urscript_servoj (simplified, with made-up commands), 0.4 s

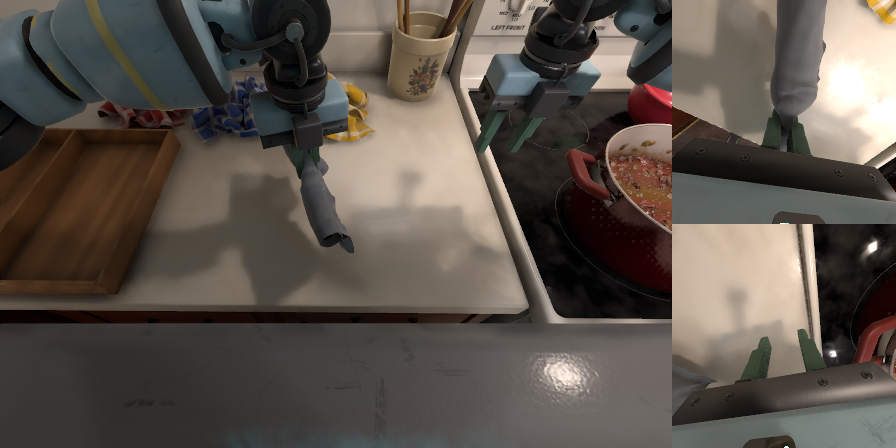R joints 114 47 -84 101 -85 98 -126, 495 -248 1055, 0 0 -100, 1 -100 0, 38. L joints 111 20 -84 98 -88 97 -84, 461 44 1035, 0 0 -100, 31 -95 0, 9. Torso joints 459. Base. Head 0 57. Camera 151 0 1361, 54 0 -84, 0 -100 0
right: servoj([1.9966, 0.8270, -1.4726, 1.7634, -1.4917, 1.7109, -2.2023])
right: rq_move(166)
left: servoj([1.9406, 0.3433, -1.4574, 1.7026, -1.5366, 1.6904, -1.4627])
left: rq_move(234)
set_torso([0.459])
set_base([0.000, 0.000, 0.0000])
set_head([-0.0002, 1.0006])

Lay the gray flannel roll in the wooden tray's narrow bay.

left: servoj([1.9632, 0.4595, -1.4561, 1.7723, -1.5074, 1.7036, -1.2170])
left: rq_move(241)
set_base([0.000, 0.000, -0.0001])
